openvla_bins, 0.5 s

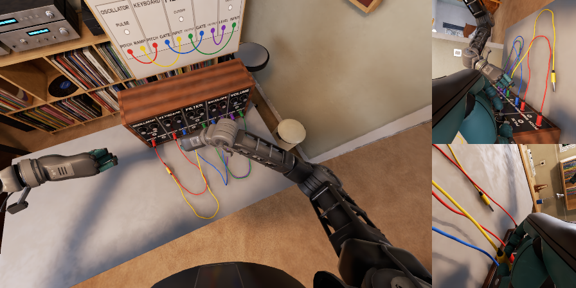R -107 -14 625, -24 -18 95, -91 39 -15, 3, tips 18 33 107, 19 58 108, 7 45 63, -10 43 56. L -346 36 456, 4 -33 94, -100 -5 3, 14, tips 17 -27 107, 17 -67 108, 6 -43 75, -10 -40 66. Base. Head -5 68. Camera 1515, 0 -37 -93

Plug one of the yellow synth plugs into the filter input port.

139 112 159 127 132 133 0 128 128 128 128 128 128 128 128 128 128 128 128 128 128 128 128 128 128 37 128 128 128 128 128 128 128 128 128 128 128 128 128 128 128 128 128
